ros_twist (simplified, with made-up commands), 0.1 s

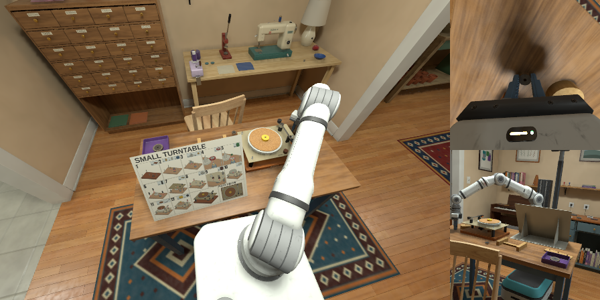R 628 -416 828, 0 -1 -100, -78 -63 0, 24. Base. Head -11 51. Camera -1 136 1546, 61 -11 -78, -18 -98 0

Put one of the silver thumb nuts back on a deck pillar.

twist: {linear: {x: -0.025, y: 0.025, z: 0.143}, angular: {x: 0.00, y: 0.00, z: 1.01}}
gripper: {position: 0.000}
cmd_vel: {linear: {x: 0.000, y: 0.000}, angular: {z: 0.00}}
head: {pan: 0.00, tilt: 0.00}
